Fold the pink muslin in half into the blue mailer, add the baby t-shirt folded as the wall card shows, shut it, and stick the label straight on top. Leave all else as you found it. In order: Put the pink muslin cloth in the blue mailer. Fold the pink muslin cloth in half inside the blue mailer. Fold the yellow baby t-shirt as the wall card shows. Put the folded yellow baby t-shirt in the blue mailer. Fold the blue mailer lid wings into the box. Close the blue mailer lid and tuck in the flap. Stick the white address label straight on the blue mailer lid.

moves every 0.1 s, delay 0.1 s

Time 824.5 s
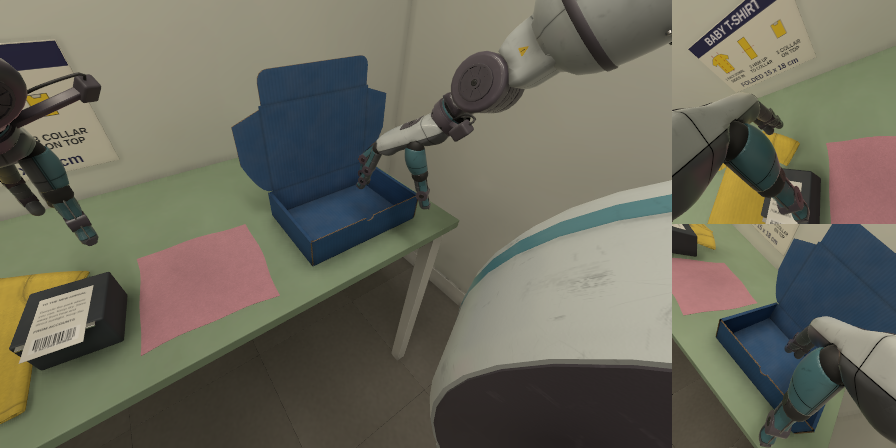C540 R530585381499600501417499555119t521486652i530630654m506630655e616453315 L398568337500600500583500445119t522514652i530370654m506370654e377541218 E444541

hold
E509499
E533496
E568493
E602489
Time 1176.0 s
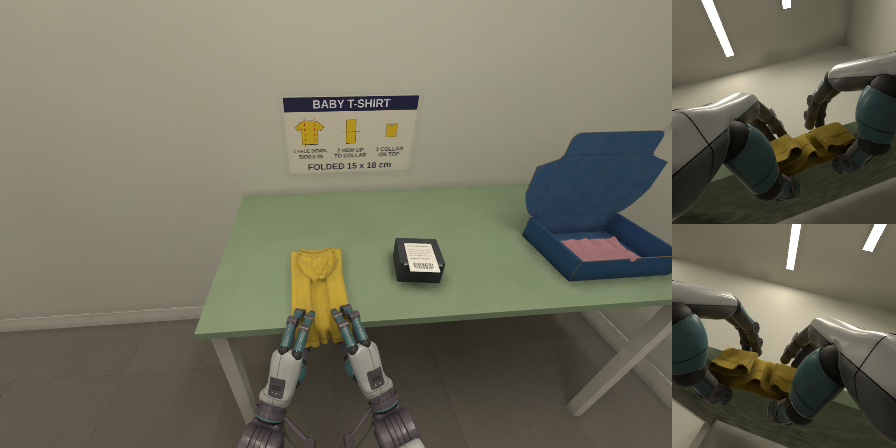C534 R503653362453504588499400504065t521516653i530601655m506602654e571660213 L483653361528504596500600496067t521486653i530398655m506398655e437660202 E495535

R502499491t500507500i500495500m500496500 L500499490t500498500i500502500
R502498491t500496500i500503500m500499500 L500498490t500488499i500509499m500506499
R502496491 L500496491t501479497i500514498m500508498
R502495491m500501500 L499494491t500503500i500499500m500499500
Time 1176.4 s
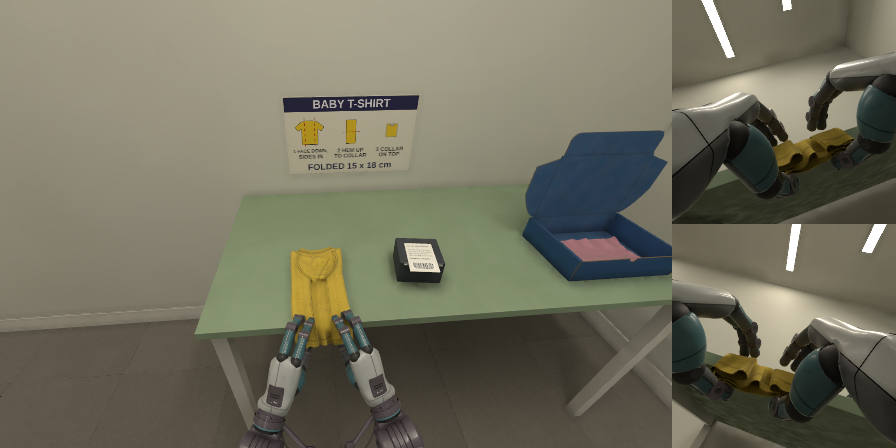C534 R504652358453504588499400504058t522520653i530597655m506598654e572659209 L483652356528503596500600496053t522477653i530405654m506403654e437660198 E495535

R502493492t500498500 L499494492m500496501
R501496495 L500496495
hold
Lt500501500
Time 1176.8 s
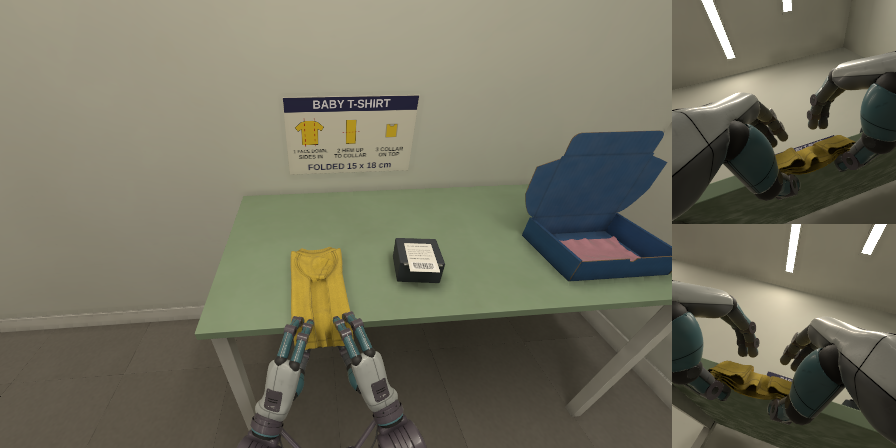C534 R504650356453504588499400504062t522517653i530599655m506599654e573659206 L482650354528503596500600496061t521483653i530402655m506401655e436659195 E495535

Rt500501500i500499500 Lt500497500i500501500m500501500
R500499499t500505500i500496500m500496500 L500499499t500494500i500504500m500504500
R501498497i500495500m500495500 L500498497i500505500m500505500
R501497495t500505500i500495500m500495500 L500496495t500496500i500505500m500505500
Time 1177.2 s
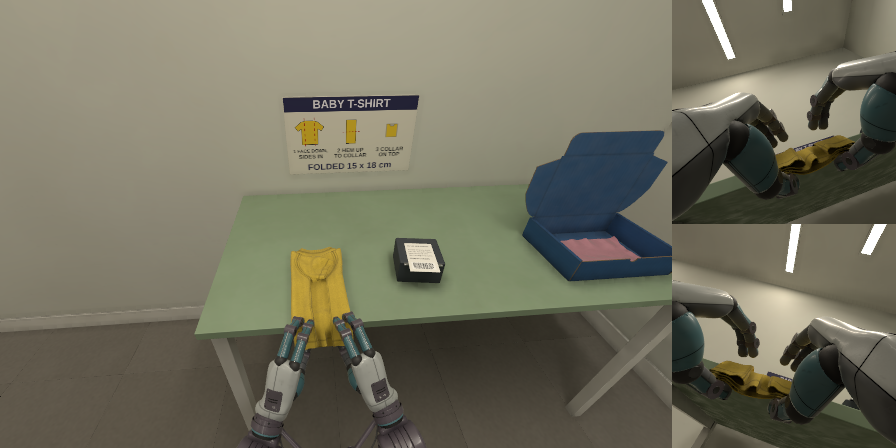C534 R504650355453504588499400504055t522521653i530596655m506596654e574659205 L483650353528503596500600496054t522479653i530405655m506404655e436659194 E495535

R501495494500501500500t500504500i500495500m500495500 L500495494t500496500i500505500m500505500
R502494494i500495500m500495500 L500493494i500505500m500505500
R502493495t500503500i500495500m500495500 L499493494t500496500i500505500m500505500
R502494496t499503500i500495500m500495500 L499494495t500496500i500505500m500505500
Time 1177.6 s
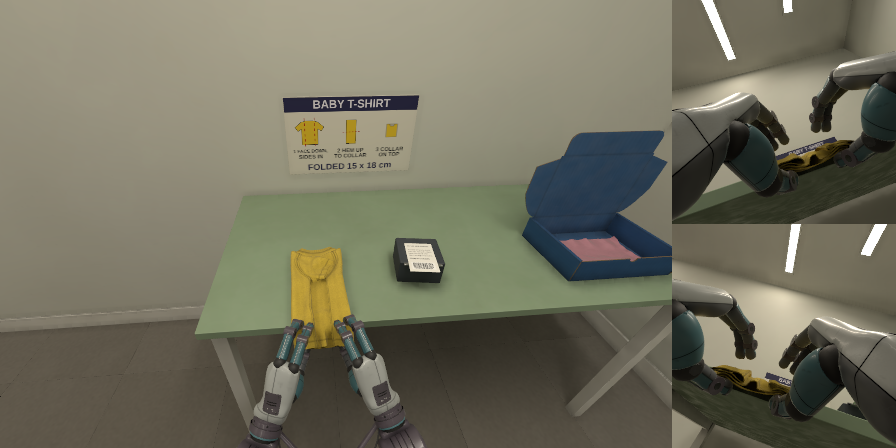C534 R505647353454504589499400504045t522524653i530590655m506590654e574658202 L482647351528503596500600496044t522475653i530411655m506411655e436659192 E495535

R501495496t499503500i500495500m500495500 L499496496t500496500i500505500m500505500
R501497498t500504500i500495500m500495500 L500498498t500496500i500505500m500505500
Rt500504500i500495500m500495500 Lt500496500i500505500m500505500
Rt500504500i500495500m500495500 Lt500496500i500505500m500505500
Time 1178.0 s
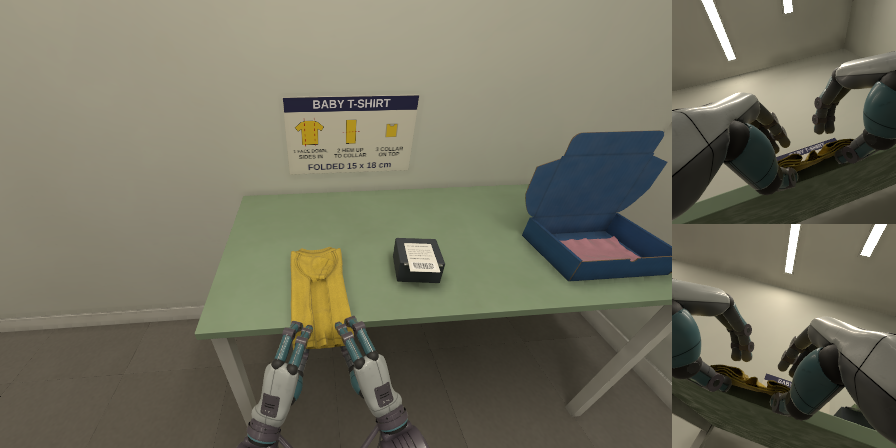C534 R505646352454504589499400504035t521529653i530583655m506584654e574658201 L482646350528503596500600496033t522470653i530417655m506417655e436658190 E495535

Rt500504500i500495500m500495500 Lt499496500i500505500m500505500
Rt500504500i500495500m500495500 Lt499495500i500505500m500505500
Rt500504500i500495500m500495500 Lt500495500i500505500m500505500
Rt500504500i500494500m500495500 Lt500495500i500505500m500505500
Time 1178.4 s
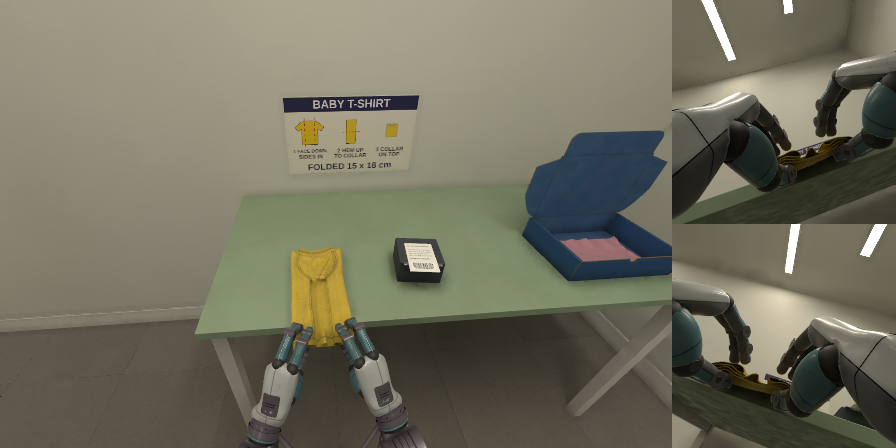C534 R505646352454504589499400504024t522533653i530577655m506577654e574658201 L482646350528503596500600496021t521465653i530423655m506423655e436659190 E495535

Rt500505500i500494500m500495500 Lt500495500i500505500m500505500
Rt500505500i500494500m500495500 Lt500495500i500506500m500505500
Rt500505500i500494500m500495500 Lt500495500i500506500m500505500
Rt500505500i500494500m500495500 Lt500495500i500506500m500505500
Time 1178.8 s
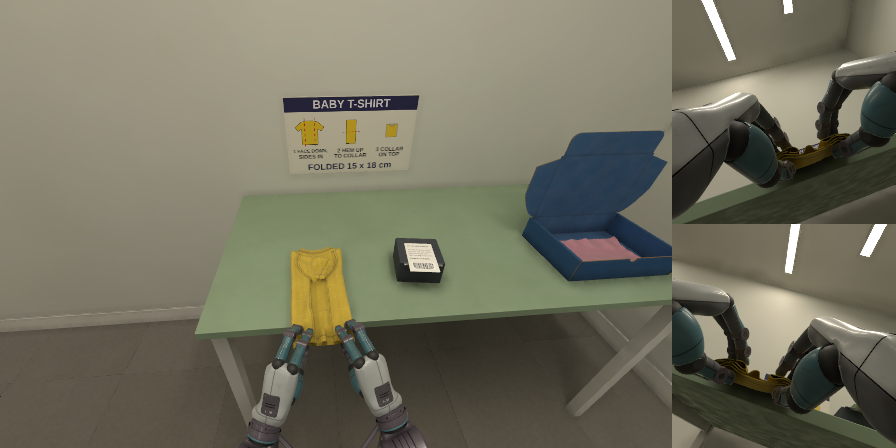C534 R505646352454504589499400504012t522539653i530570655m506571654e574658201 L482646350528503596500600496009t522459653i530430655m506429655e436659190 E495535

Rt500505500i500494500m500495500 Lt500495500i500506500m500506500
Rt500505500i500493499m500495500 Lt500495500i500506500m500506500
Rt499505500i500494499m500495500 Lt500494500i500506499m500506500
Rt499505500m500495500 Lt500493499m500505499
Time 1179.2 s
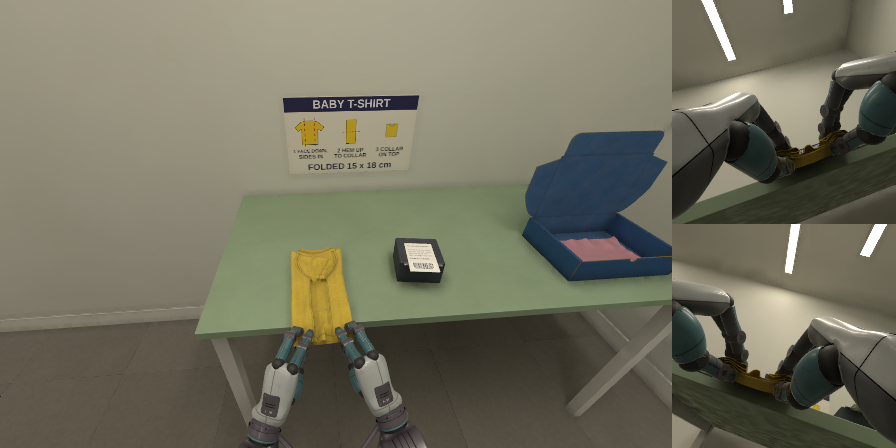C534 R505646352454504589499400504002t522543654i530564655m506566655e574658201 L482646350528503596500600496001t522456654i530434656m506435655e436659190 E495535

Rt500507500m500495500 Lt500494498i500505498m500502499
Rt500505499i500496499m500499500 Lt501482494i499514495m500506497
Rt501518494i499487495m501495497 Lt503471489i498521492m501510495
Rt503529489i498480492m501490495 Lt504466486i498524489m501512494
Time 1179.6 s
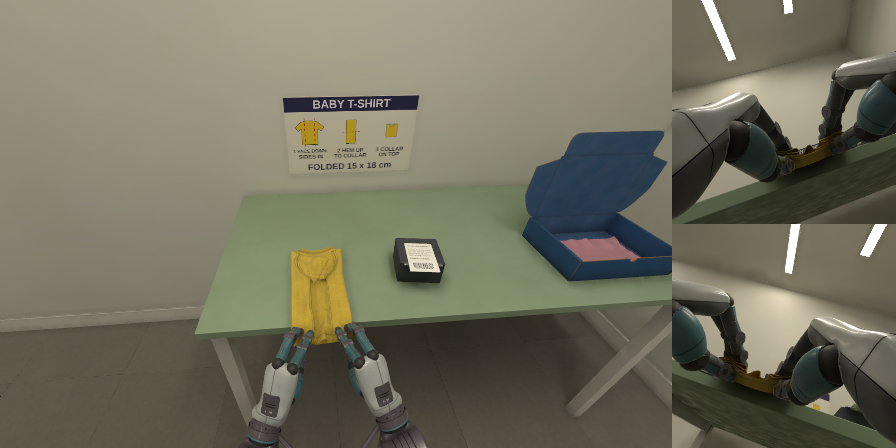C534 R505646352454504589499400504000t522544654i530563655m506563655e574658201 L482646350528503596500600496000t522455654i532437655m506438655e436659190 E495535

Rt504535486i498477490m501488494
Li495522490
Rm501491495
hold
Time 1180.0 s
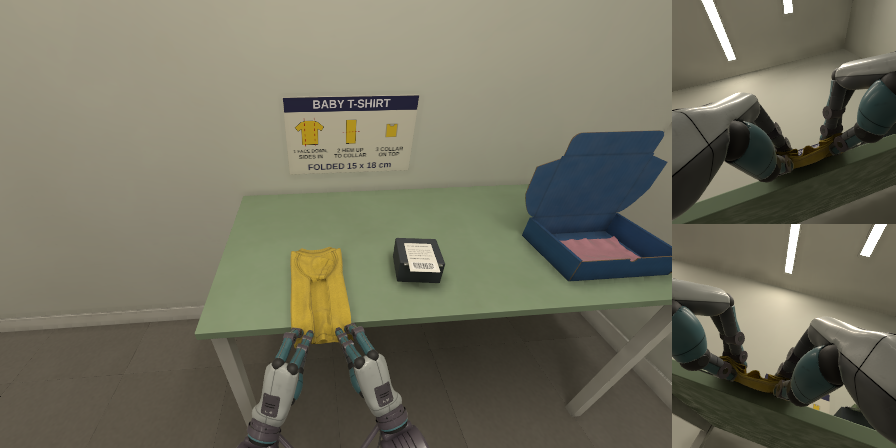C534 R505646352454504589499400504000t522544654i530562655m506559654e574658201 L482646350528503596500600496000t520454654i530437655m505439654e436659190 E495535

Lt505466486
hold
Rt503535485 L499499500
R500497500498500500500 L499496501498500500500
R500493501496500500500 L500493501496500500500
R500488502494500500500 L500489502494500499500
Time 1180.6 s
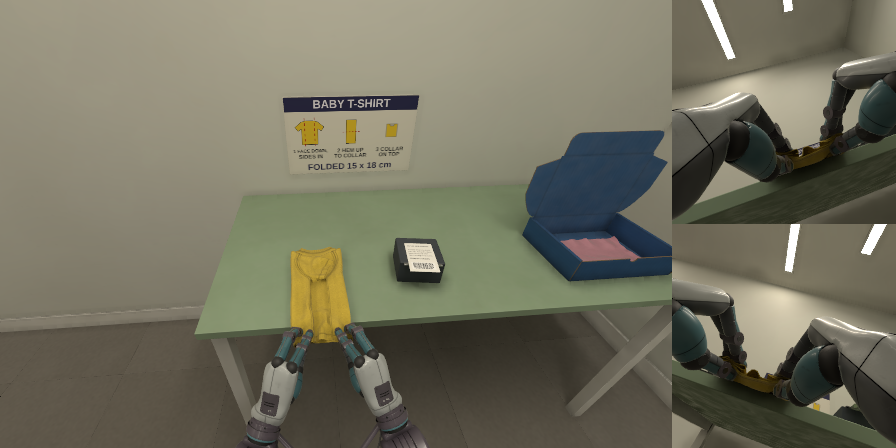C534 R505645352454505589499400506000t522544654i531562655m507560654e574658201 L482645350528505596500600495000t520454654i530437655m505439654e435658190 E495535

R500485503492500500500 L499486503492500499500
R500483504491500499500 L499483505490500499500
R500482505490500499500 L499482505489500499500
R501482506489500499500 L499482506489500499500
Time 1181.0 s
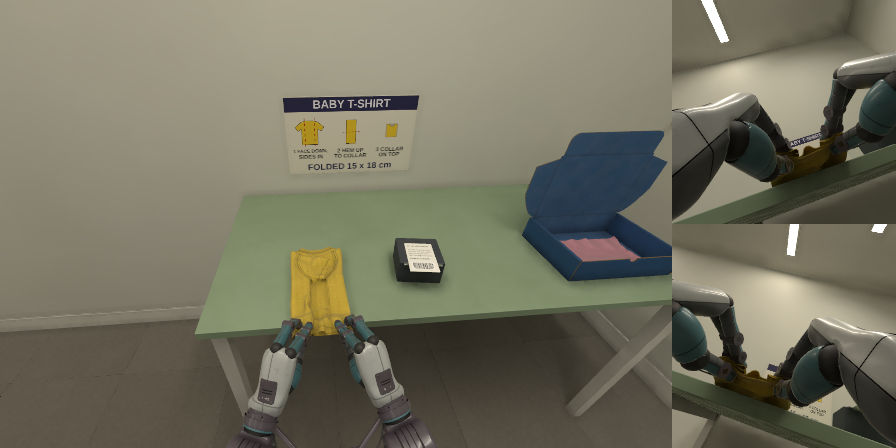C534 R505639354454518587498402519000t522544654i531562655m507559654e577658199 L482639352529518594502598480000t520454654i530437655m505439654e435658188 E495535

R501483506489500499500 L499483506489500499500
R500483507489500499500 L498483507489499499500
R499484508489500500500 L498484508489499499500
R499484509489500500500 L499484509489500499500
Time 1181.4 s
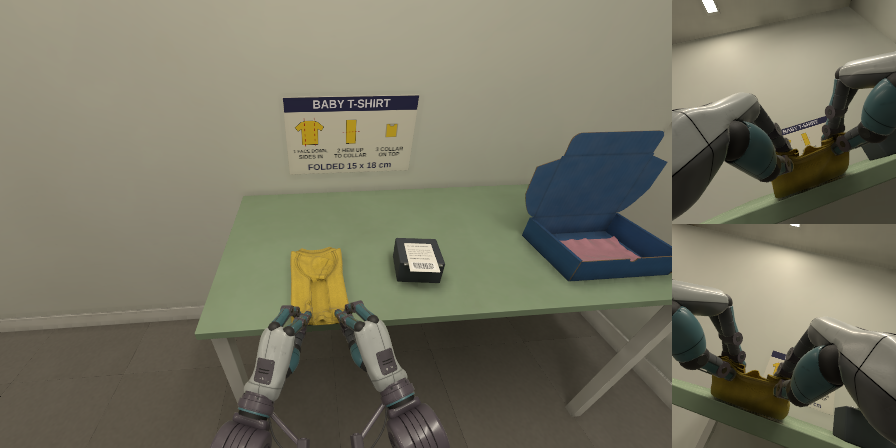C534 R505633357454532583497406535000t522544654i531562655m507559654e578658202 L481632355529532590504594465000t520454654i530437655m505439654e438659189 E495535

R499485510489500499500 L499485510488500500500
R499485511489500498500 L498485512488500500500
R499485512488501499500 L498485512489500499500
R499486513488501499500 L498486512489500499500
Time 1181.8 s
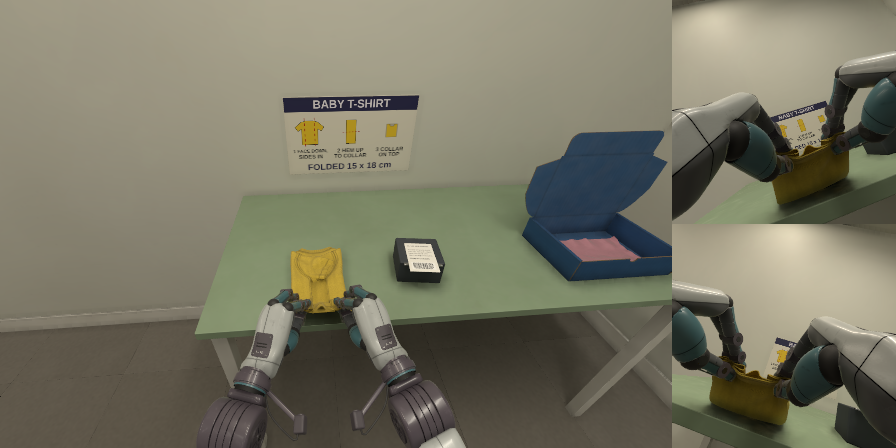C534 R505627361455546576496413550000t522544654i531562655m507559654e578658209 L481627359530547583505586450000t520454654i530437655m505439654e440660196 E495535

R498486513489500499500 L498487513489500499500
R498488513489500499500 L498488513489500499500
R499489513489500499500e506499532 L498490514488499499500e502501529
R499490513489500499500e513496537 L498490514488499499500e492499532
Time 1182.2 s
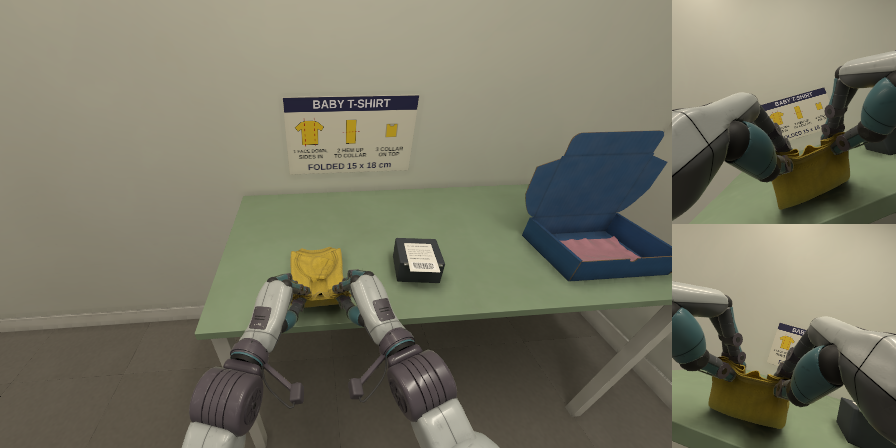C534 R504623366455558568495423563000t522544654i531562655m507559654e578659220 L480623364531559575506577436000t520454654i530437655m505439654e442660207 E495535

R499491514489500499500e511495538 L498490514489500500500e483497535
R498491515488500499500e503496537 L498491514489500500500e478495537
R498492515488500499500e499496537 L498492515489500499500e475493539
R499492515489500499500e498495537 L498492516488500499500e473491541
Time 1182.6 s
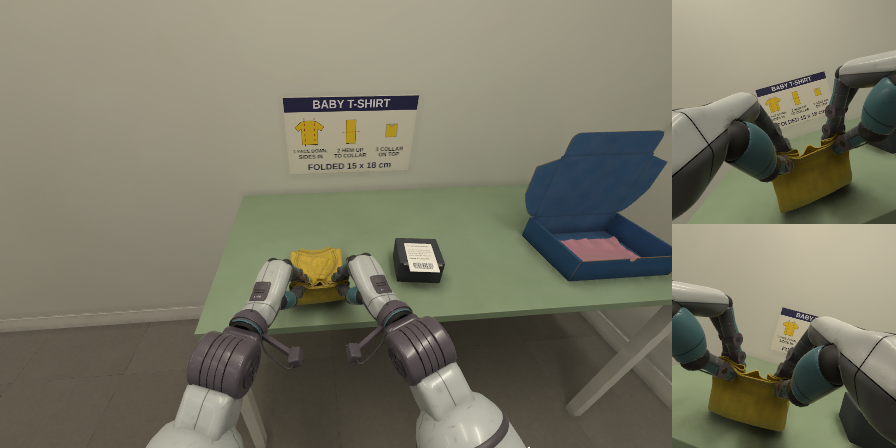C534 R503620372456570557494434575000t522544654i531562655m507559654e580657236 L480619370532570564507566425000t520454654i530437655m505439654e434659222 E495535

R499492516489500499500e497494537 L498492516488500499500e471488543
R499492517489500499500e496492538 L498492516489500499500e471485542
R499493517488500498500e495491538 L497493516489500499500e481486540
R499494517488499498500e494490537 L497494517488500500500
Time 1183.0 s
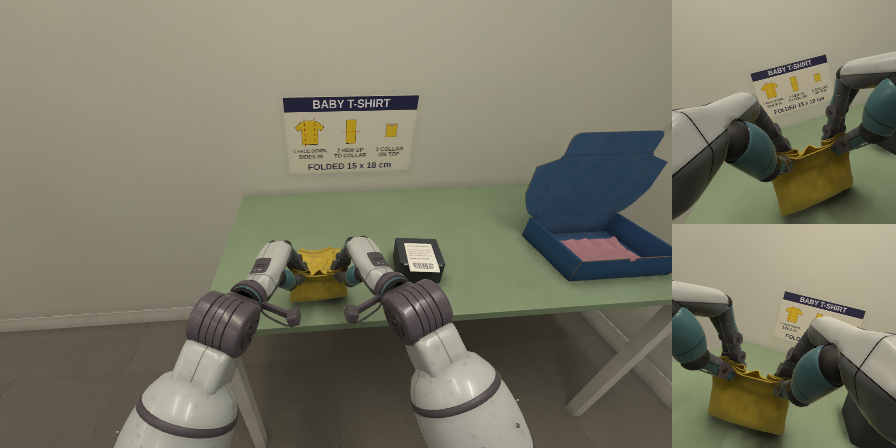C534 R503617377457577547493445583000t522544654i531562655m507559654e579655247 L479617375533578554508554417000t520454654i530437655m505439654e425655235 E495535

R499494517489500499500e493489536 L498494517488500499500
R499495518489500499500e493488535 L498495518489500499500
R498497518489500499500e493487535 L498497518489500499500
R498496518489500499500 L498497519489500499500
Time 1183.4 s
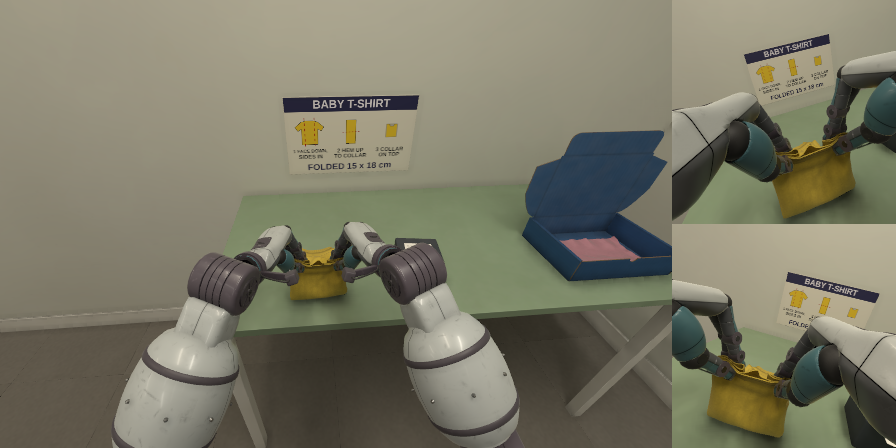C534 R502616384459585533491460591000t522544654i531562655m507559654e576651262 L478616382534585540509540409000t520454654i530437655m505439654e423650250 E495535

R498498518488500499500 L498498519488500499500
R498499519488500499500e503481535 L498499519489500500500e491480534
R499501520489500499500e512477536 L498501519489500500500e481476533
R500502521489500499500e508478533 L496502520489500499500e487477531
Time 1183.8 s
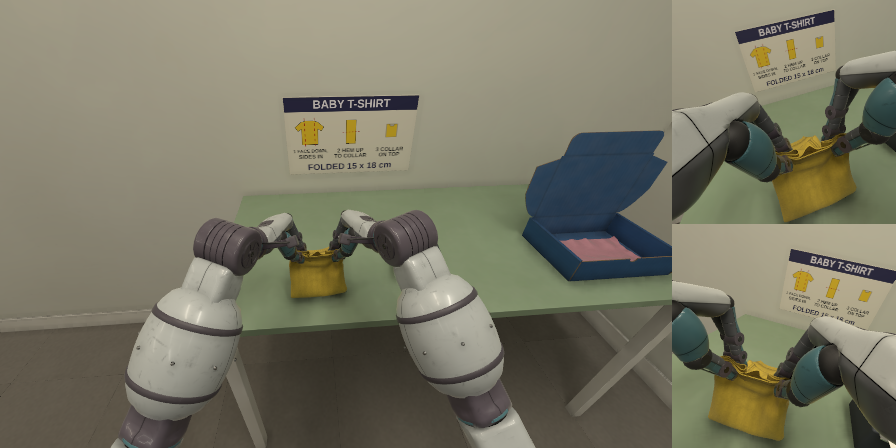C534 R501615392460590517491478597000t522544654i531562655m507559654e576642280 L477616390535591524510522403000t520454654i530437655m505439654e421640267 E495535

R498503521489500499500 L497502520489500499500
R498504521489500499500 L497504521489500499500
R498505521489500499500 L497505521489500499500
R498505521489500499500 L497505521488500499500
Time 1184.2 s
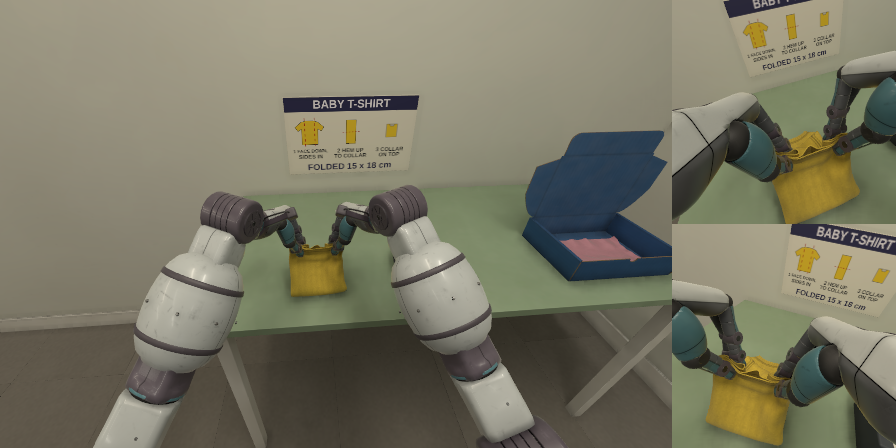C534 R500617399462592504491492599000t521544654i531562655m507559654e574636289 L476617397537592511510508401000t520454654i530437655m505439654e421635276 E495535

R497506521489500499500e499477527 L497506521489500499500e497477527
R498506521489500499500e507473528 L497506521489500499500e489473526
R499507521489500499500e502474526 L496507521489499500500e494474525
R499509522489500499500 L497508521489499499500e503477524
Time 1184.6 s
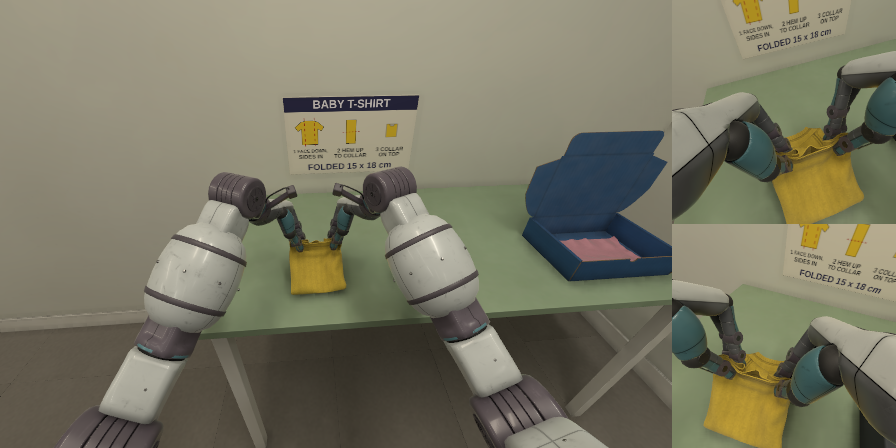C534 R499620408463592486490511599000t521544654i531562655m507559654e572624303 L475620406538592493510489401000t520454654i530437655m505439654e420623290 E495535

R498512521489500499500 L498512521489500499500e502477523
R497513521489500499500e494476522 L497514521489500499500e497473522
R497515521489500499500e499472523 L496515521490500500500e501474522
R500516521490500499500e495473521 L496516521490500499500
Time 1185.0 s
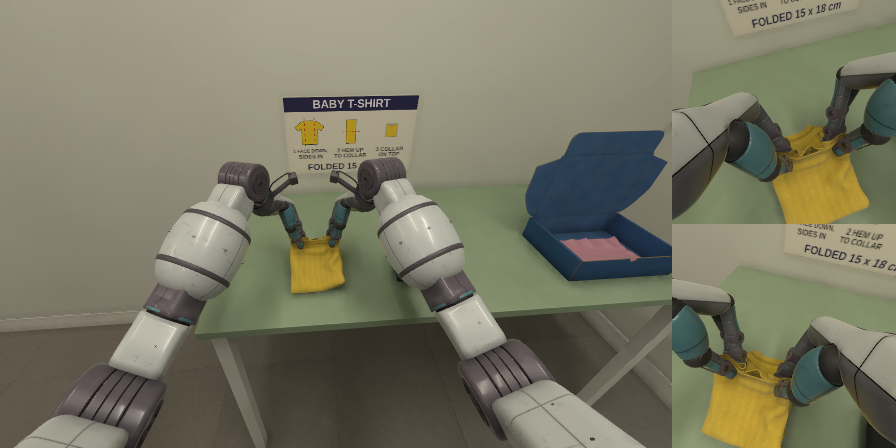C534 R498624415464589473490525596000t521544654i531562655m507559654e569617310 L474625413540589480509474404000t520454654i530437655m505439654e421615297 E495535

R500518520490500499500e487477518 L498518519490500499500
R499518518490501499500 L498517518490499499500
R499518515491501499500 L498517515491499500500
R499515511494500499500 L498514511494500500500
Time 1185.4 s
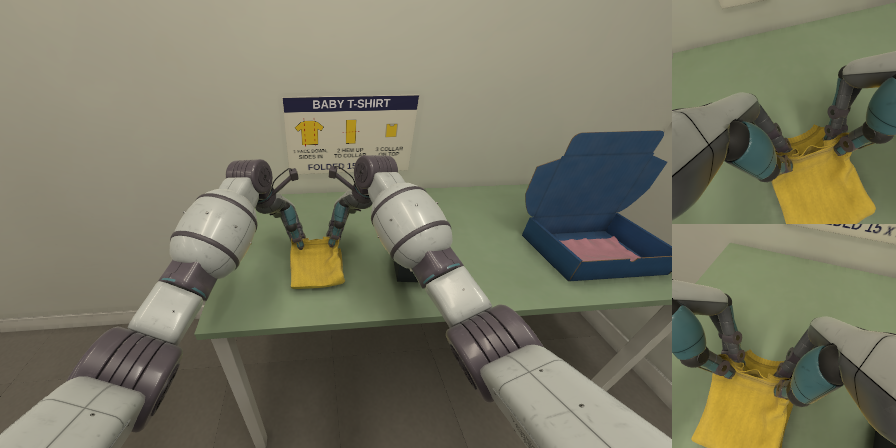C534 R497633423465584458491542590000t521544654i531562655m507559654e562604319 L473633421542584465509458410000t520454654i530437655m505439654e427602307 E495535

R500510508496500499500 L499511507496500500500
R500505503 L499506503
R500501501
hold
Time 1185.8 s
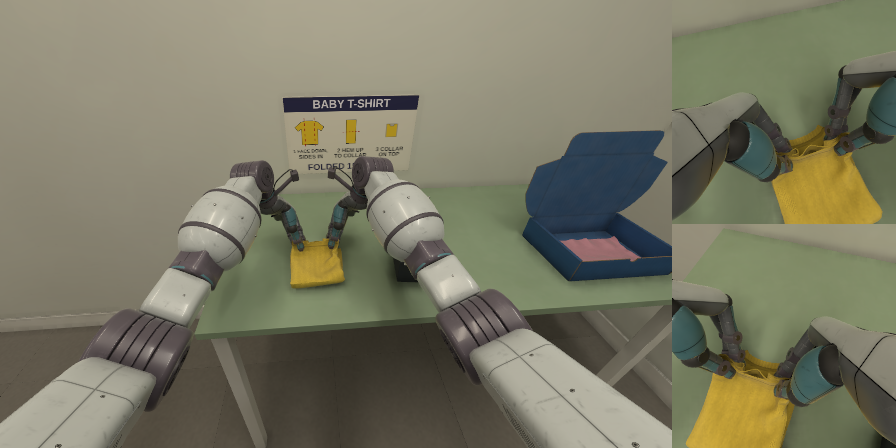C534 R497635425466582454491545589000t521544654i531562655m507559654e560601322 L473636423542582462508454411000t520454654i530437655m505439654e430600310 E495535

hold
hold
L500500501
hold
hold
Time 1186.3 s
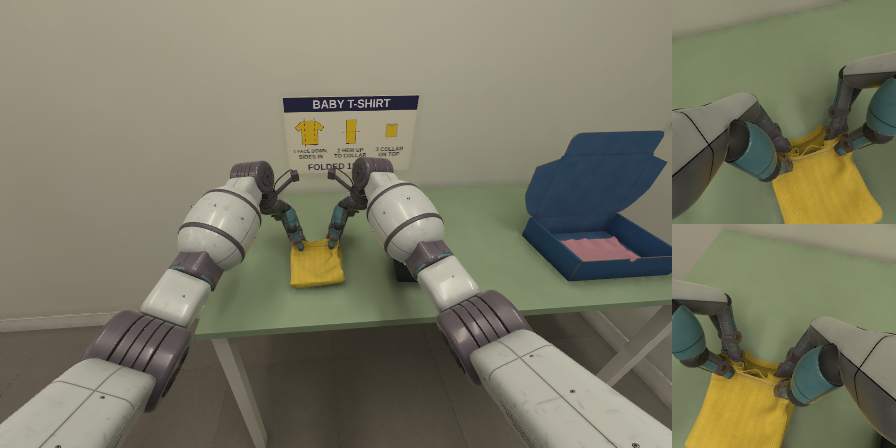C534 R497635425466583455491545589000t521544654i531562655m507559654e560601322 L473636423542583462509455411000t520454654i530437655m505439654e430600310 E495535

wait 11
Rt504534486i498479490 Lt505468487i498522490m502509495
Rt502523491i498491496m500500498 Lt503478491i499513494m501502497
Rt501505497i499505499m499512500 Lt502496497i499496499m500490499
Rt500493499i500514500m499517501 Lt501508500i499486501m500487500
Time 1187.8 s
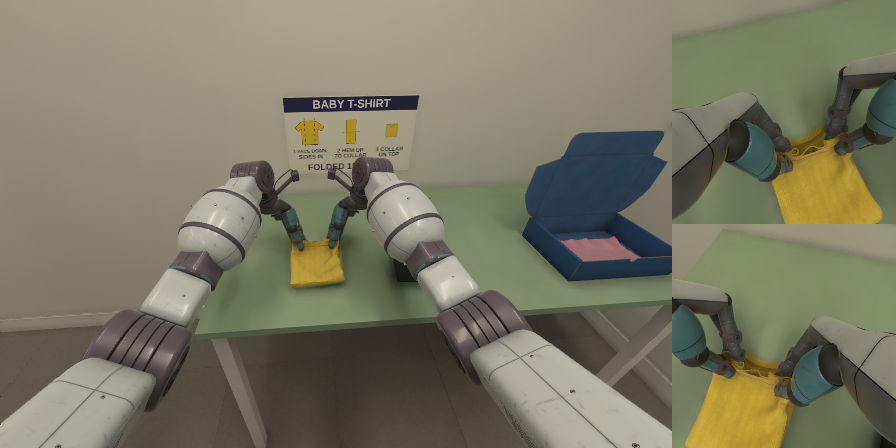C534 R497635425466583455491545589000t521546653i529565655m507561653e560601322 L473635423542583462509455411000t521453653i531436655m506437654e430600310 E495535

Rt500490500i501517500m499516501 Lt501511501i499484501m500484501
Rt500489501i501513499m500510501 Lt500512501i499487499
Rt500495501i500504500 Lt500505500i500496498m500495500
Rt500499500m500501500 Lt500501500i500501499
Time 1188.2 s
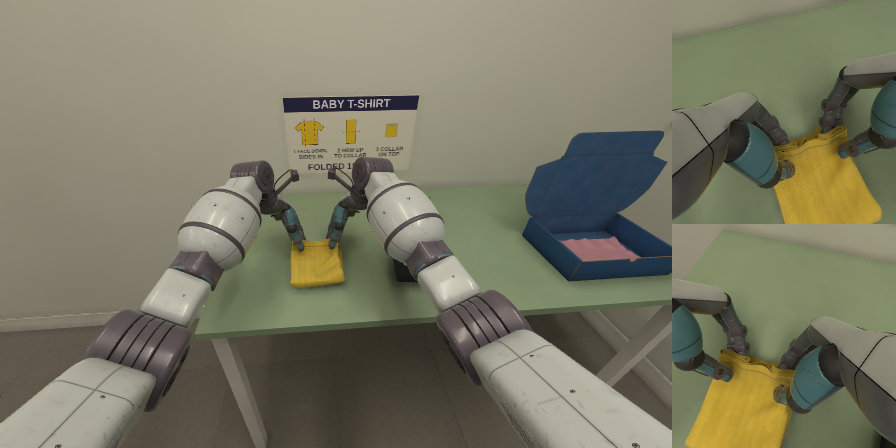C534 R497635425466583455491545589023t521537653i530581654m506579654e560601322 L473635423542583462509455411023t521463653i529420655m506420655e429600310 E495535

Rt500501500i500498500 Lm500501500
hold
Ri500499500
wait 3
R500498503 L500498502
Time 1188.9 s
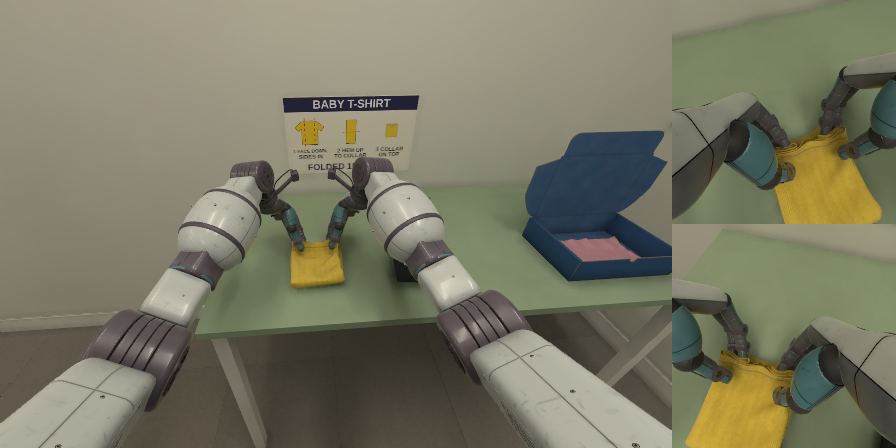C534 R497635425466583455491545589022t521537653i530579655m506579654e560601322 L473635423542583462509455411022t522463653i530421655m506421655e430600310 E495535

R499496506501500500500 L500496505
R499493510 L499493509501500501500
R500492511502500500500 L499491511502500501500
R500488512504500500500 L499488511504500501500
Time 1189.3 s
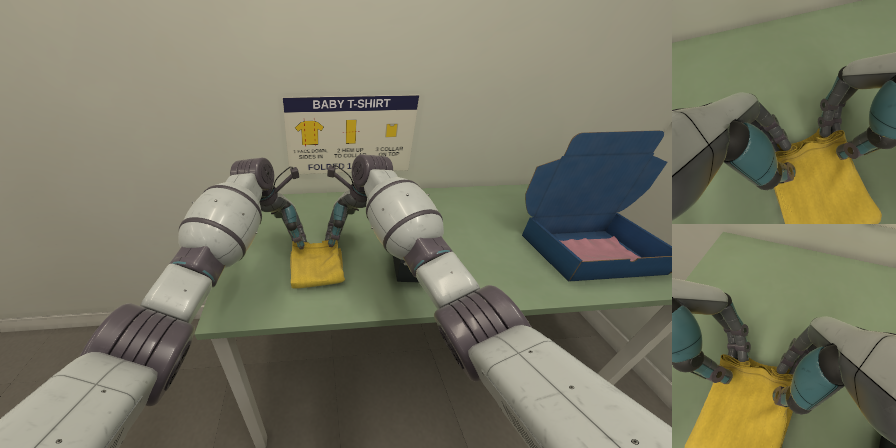C534 R497633428466583456491544589022t521537653i530579655m506579654e558598324 L473633426541583463509456411022t522463653i530421655m506421655e431596312 E495535

R500488510505500500500 L498487509506500500500
R501486508507500500500 L497486507507500500500
R503485507508500500500 L496487506507500501500
R504487505507500500500 L496487505507500501500
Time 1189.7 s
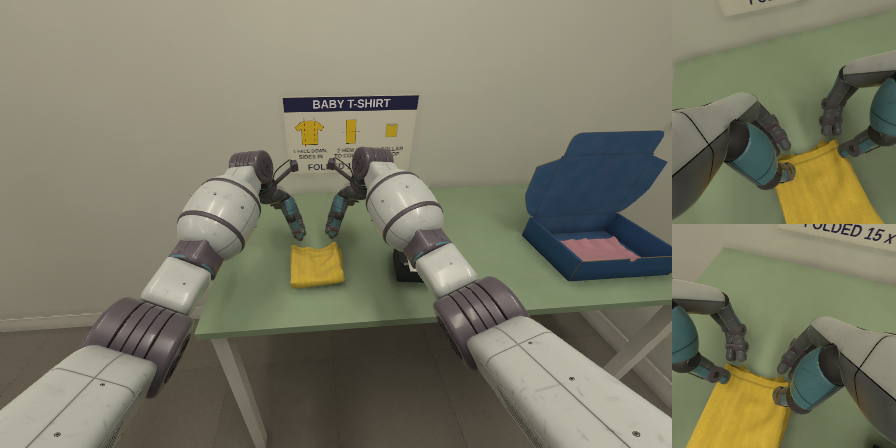C534 R497628432466586462491537593022t521537653i530579655m506579654e560597324 L472628430541586469509463408022t522463653i530421655m506421655e429596312 E495535

R504488504506500501500 L496488504507500500500
R503492503505500501500 L497491503505500500500
R502494502504500501500 L497494501503500500500
R501496500 L499497500
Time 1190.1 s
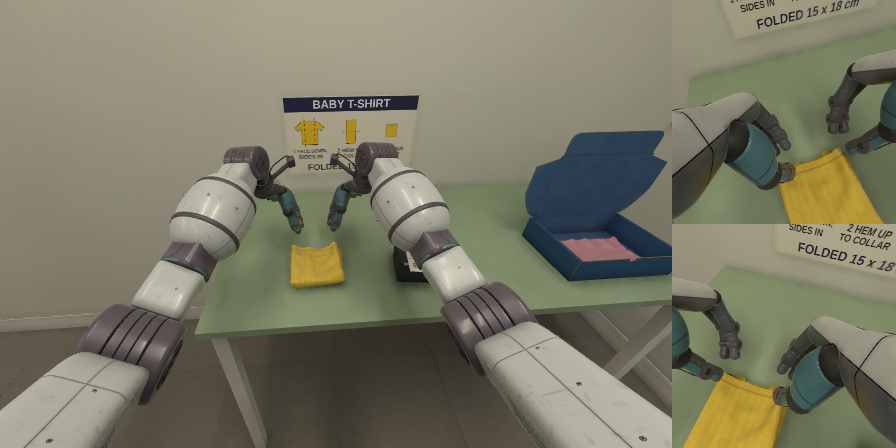C534 R499624434466589469491529595022t521537653i530579655m506579654e562598323 L471624431540589477509471405022t522463653i530421655m506421655e427597311 E495535

L499499500501500500500
hold
hold
hold
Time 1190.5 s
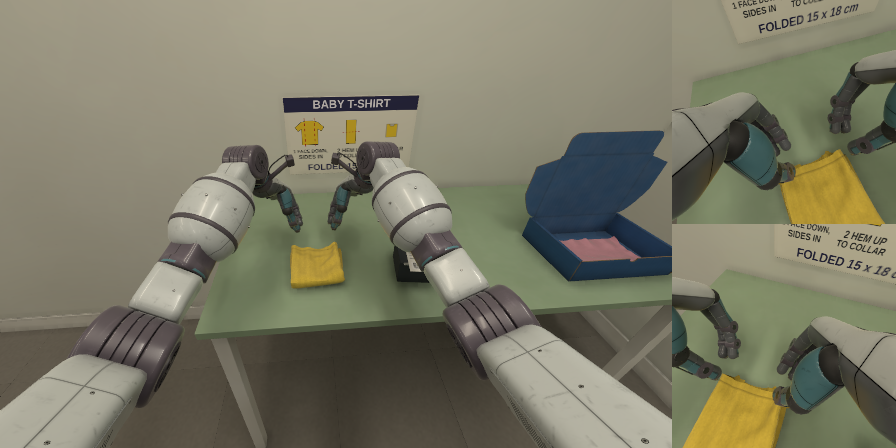C534 R499623434465589471491528596022t521537653i530579655m506579654e562599323 L470623432540589478509472404022t522463653i530421655m506421655e426598310 E495535

Re510494503
Re519488505
R501500501e523485505
R500501500500500500500e521485505
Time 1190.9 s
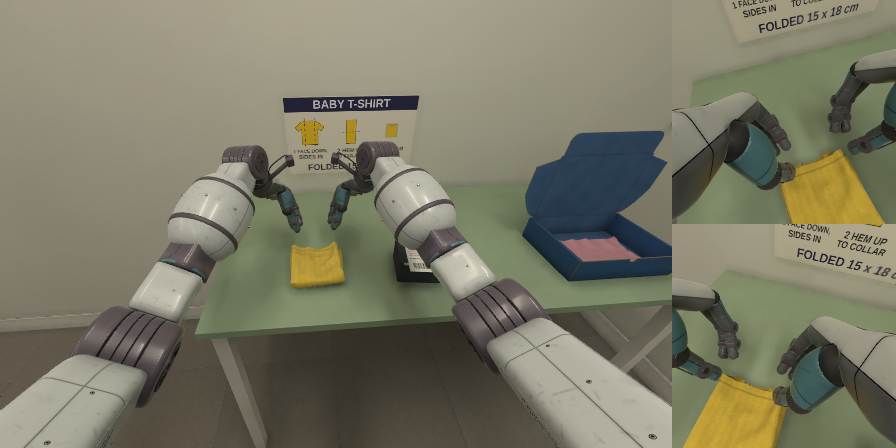C534 R499623434465589471491528596022t521537653i530579655m506579654e566597324 L470623432540589478509472404022t522463653i530421655m506421655e427598310 E495535

Re520484505
Re520484505
Re519482505
Re517482505
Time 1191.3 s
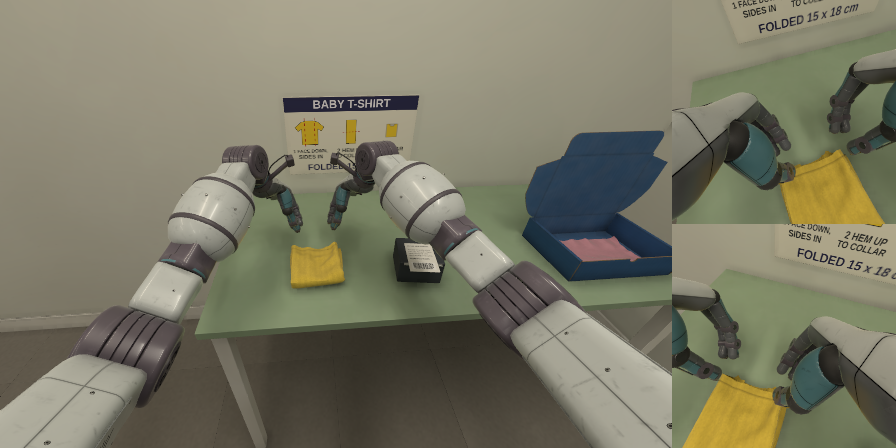C534 R499623434466589471491528596022t521537653i530579655m506579654e575590326 L470623432540589478509472404022t522463653i530421655m506421655e427598310 E495535

R501498500t500498500i500501500m500501500e516482504 Lt500501500i500499500m500499500
R503498495502500500500t500495500i500505500m500505500 L499500498500500501500t500504500i500495500m500495500
R506495491505500500500t500492500i500508500m500508500 L498499497501500502500t500508500i500492500m500492500
R511492484508500501500t500490500i500511500m500510500 L497497495503500503500t500510500i500489500m500490500
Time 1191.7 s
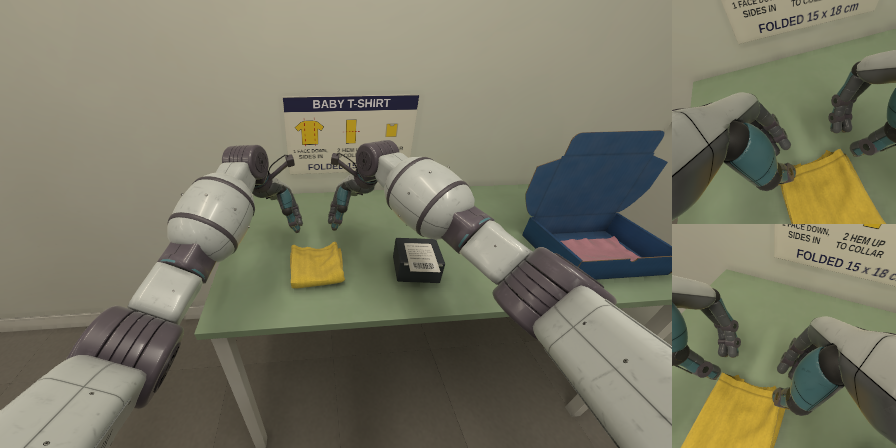C534 R500622433466590474491524597031t521533653i530583655m506584654e584585326 L470623431538590479510473404030t521467653i530417655m506416654e426598309 E495535

R515489479511500501500t500489500i500511500m500511500 L497496494504500504500t500511500i500489500m500489500
R518487474513500501500t500489500i500511500m500511500 L496496492504500505500t500511500i500489500m500489500
R517487471515500501500t500488500i500511500m500511500 L496496491504499506500t500512500i500489500m500489500
R516489469515500500500t500488500i500511500m500511500 L496497491505499506500t500510500i500491500m500491500
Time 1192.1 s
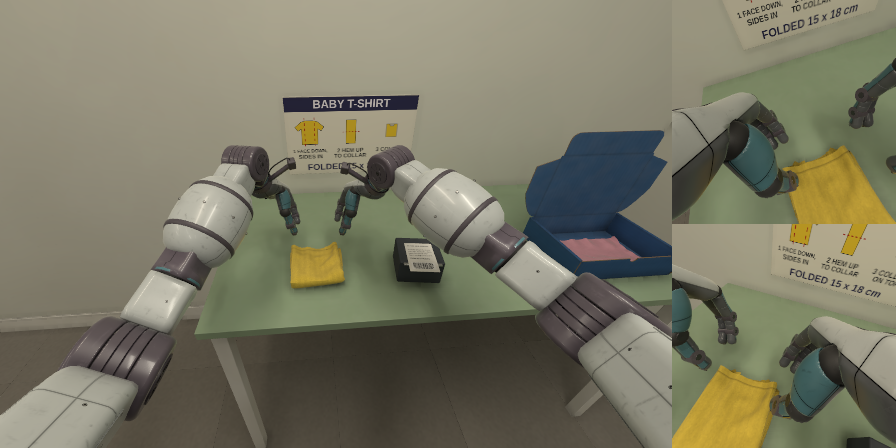C534 R506618425465593489491509599055t521521653i530596655m506596654e597590320 L468622429533593483511479403054t521479653i530405655m506404655e423601307 E495535

R514492468515499500500t500488500i500511500m500511500 L498497491505500506500
R512494467515499501500t500489500i500511500m500511500 L498498491504500506500
R510496467515500501500t500489500i500511500m500511500 L499499491504499506500
R508498466514500500500t501489500i500511500m500511500 L501499492504498505500
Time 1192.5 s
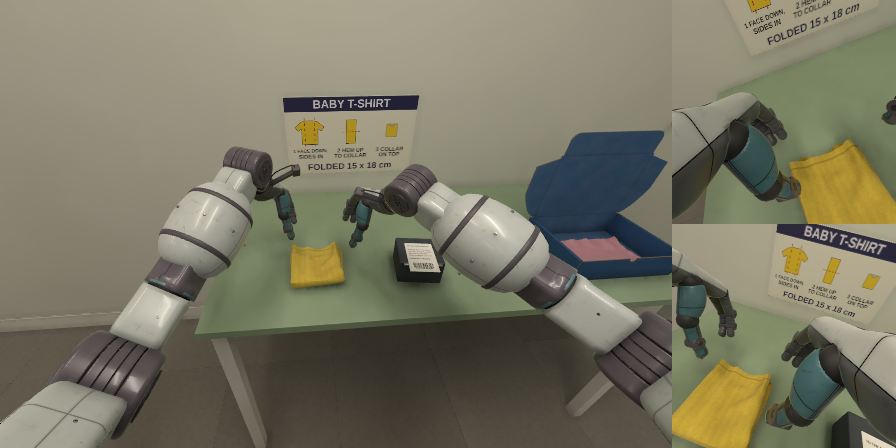C534 R512614411465593513491483598087t521505653i530612655m505612654e618598303 L467621425524597491515488402069t521487653i530398655m506397655e419606303 E495535

R505501465514500500500t501490500i500509500m500509500 L502499492503496505500
R504503465515501500500t500494500 L502500492502494504500
R504504464515501500500e521517465 L503500492501493504500
R504504463515501499500 L504501492501493504500
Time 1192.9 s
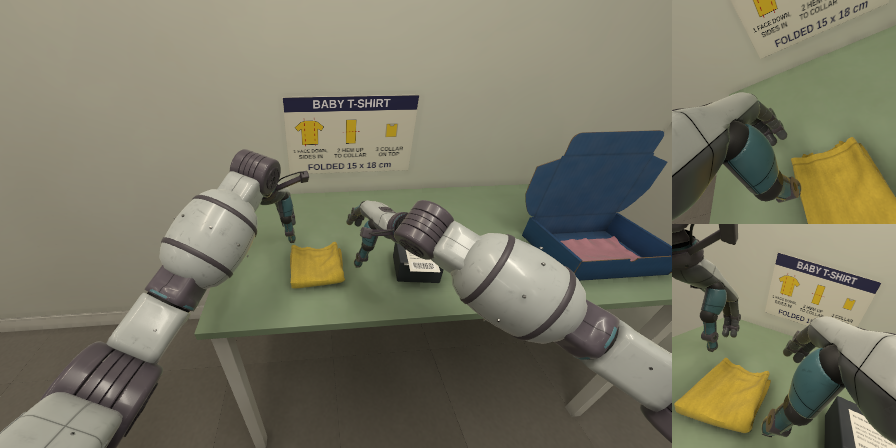C534 R514615397465588533492462592105t521495653i530621655m505620654e628606289 L467621422518598496523492403069t521487653i530398655m506397655e419609301 E495535

R504505463515501499500 L505500492501493504500e500502498
R504506463516501499500 L505501491501493505500
R504507463516501500500 L505500491501493505500
R503508463515501500500e508523457 L506501491501493504500
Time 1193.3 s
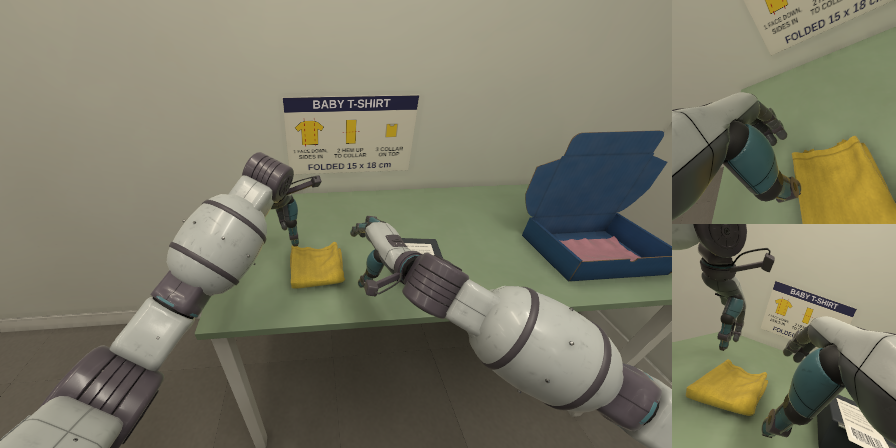C534 R516616384466580550493444583105t521495653i530621655m505620654e633612278 L469621419513599500532495405069t521487653i530397655m506397655e419610300 E495535

R503508464515501499500e506522457 L507501491501493504500
R503508465516501499500e502523454 L507501491501492504500
R503509466516501499500e498526450 L507501491501491504500
R501511466516502500500e493528447 L509501489500489503500e505497504
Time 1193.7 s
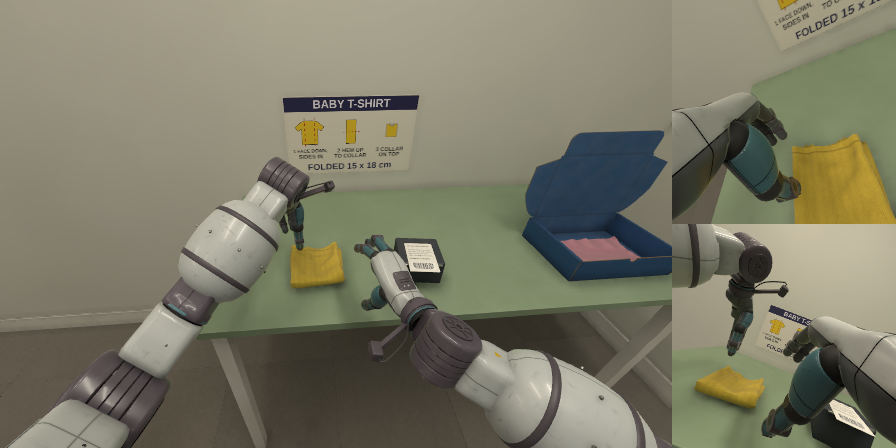C534 R518618368467565569493426567105t521495653i530621655m505620654e635624254 L472621414507600503544499410069t521487653i530397655m506397655e422612299 E495535

R500514466515502501500 L512502488499487503500e504492507
R497517467516502501500 L513503488498485503500e510493508
R496521467516502500500e480527444 L515506487498485502500e519499506
R494524468515502500500e480522450 L516507488498484502500e523502504
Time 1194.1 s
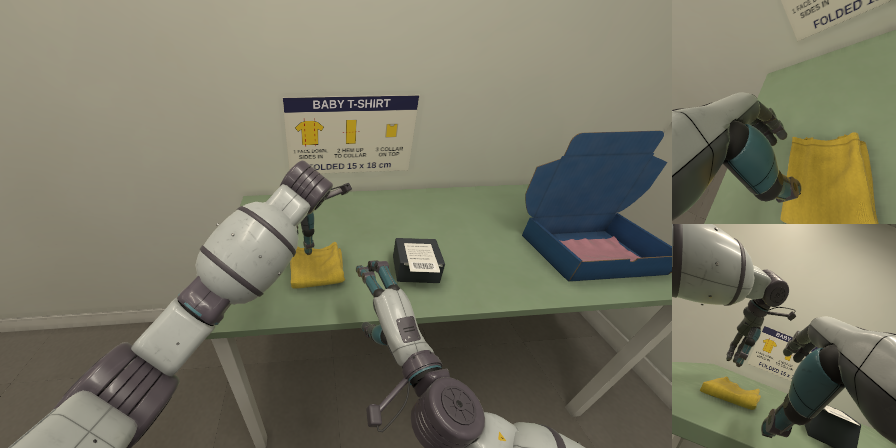C534 R517623354468547582495413548105t521495653i530621655m505620654e630635231 L477623409503600502562500421069t521487653i530397655m506397655e426611302 E495535

R492524469515502500500e482516458 L516507489498484502500
R491526471516502501500e484512469 L515509490498485502500
R490528473516502501500e489508482 L514510491498485502500
R488529476515502500500 L512513492498485502500
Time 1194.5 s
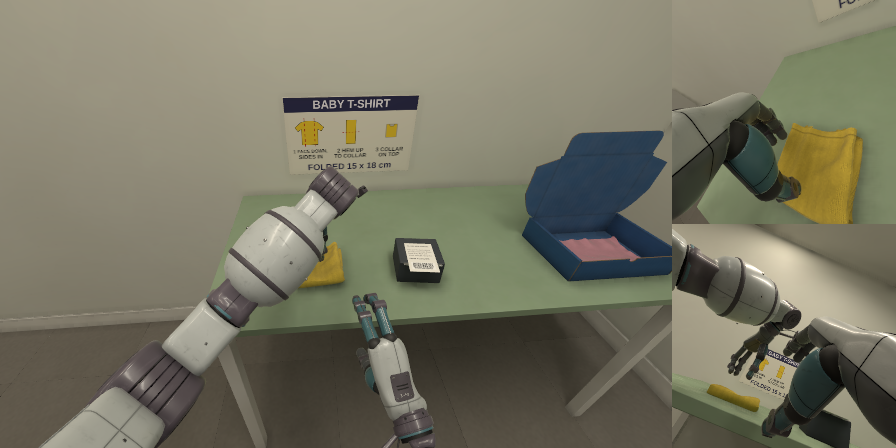C534 R514632341470527592497404528105t521495653i530621655m505620654e624640218 L483626405501600500578499437069t521487653i530397655m506397655e436612303 E495535

R487530479514502500500 L511515494499487501500e511495506
R487531483512502501500 L510518496500489501500e484473517
R486530487511502501500 L505518497500489501500e473461522
R487525490509501500500 L500515498500490500500e483469516
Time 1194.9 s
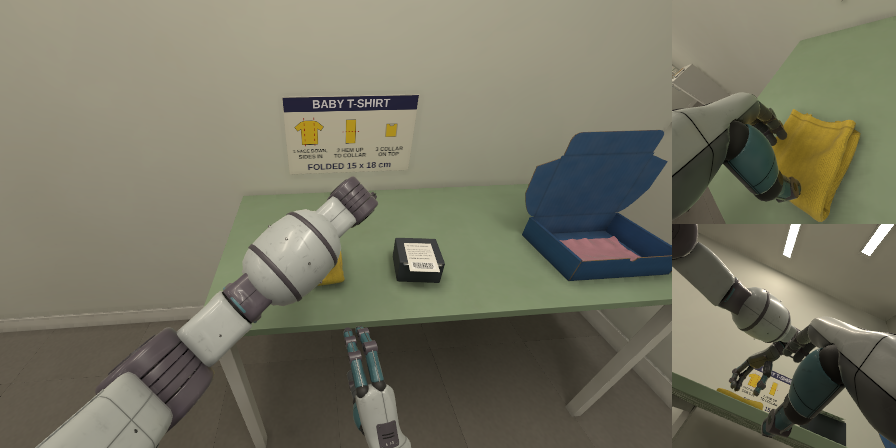C534 R509642333473509596499400510105t521495653i530621655m505620654e619643218 L487633403499600501588501452069t521487653i530397655m506397655e433603308 E495535

R491520493506501500500 L501513499499493499500e495485507
R496512497503501500500 L502507500e499494503
R498506499501500500500 L501503499499499499500
hold
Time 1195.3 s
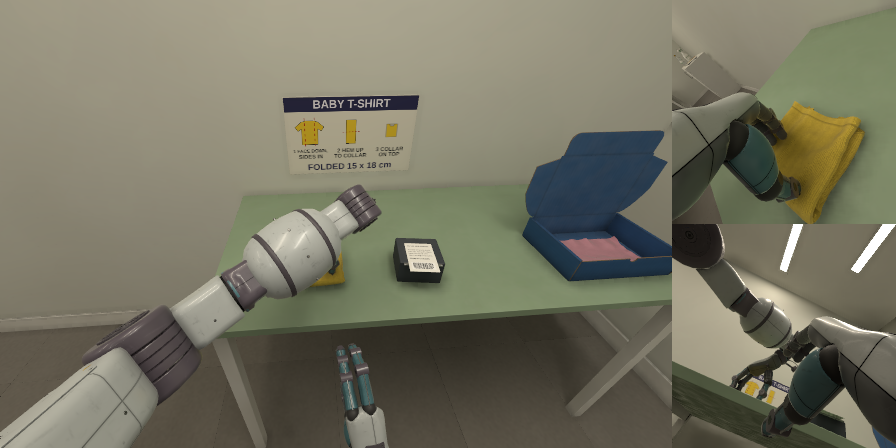C534 R506648331473503596499400503105t521495653i530621655m505620654e615645219 L487637402500600500591500458069t521487653i530397655m506397655e432599310 E495535

hold
L500503501500500500500
L500507501
L500509500
